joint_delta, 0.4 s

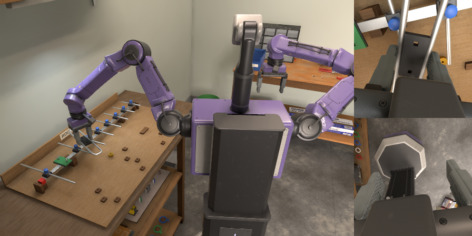R joints 151 51 60 117 -12 -114 95, 381 -188 300, 0 0 -100, 0 -100 0, 94. L joints 153 22 -77 106 44 -59 -33, 180 656 124, 0 0 -100, 73 -68 0, 47. Torso joints 645. Base. Camera -814 158 859, 85 6 -52, 7 -100 -1

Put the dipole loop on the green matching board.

L508616397375539440613490 B500500500
